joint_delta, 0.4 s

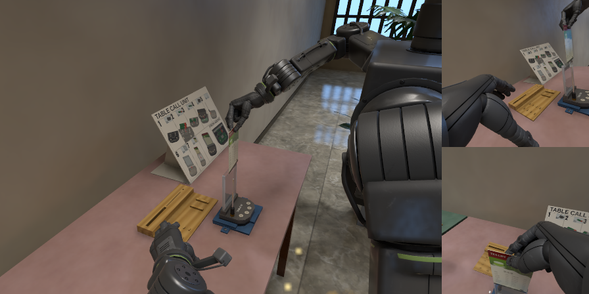R joints 110 68 -122 138 46 -37 103, 431 -122 312, -1 58 -81, 100 2 0, 0, tips 12 35 104, 21 43 106, 5 45 105, -9 35 47, -18 35 43. L joints -21 25 15 124 79 -61 -21, 379 196 182, 9 -61 -78, -87 35 -36, 81, tips 13 10 103, 18 -89 104, 3 -89 105, -11 -90 102, -24 -88 86. Torso joints 831. Base. Camera 121 520 630, 43 -77 -47, -88 -48 0

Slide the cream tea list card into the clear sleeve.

R474495519504454475565500t501510496i498494498m500496498r500500500l500500500 B500500500
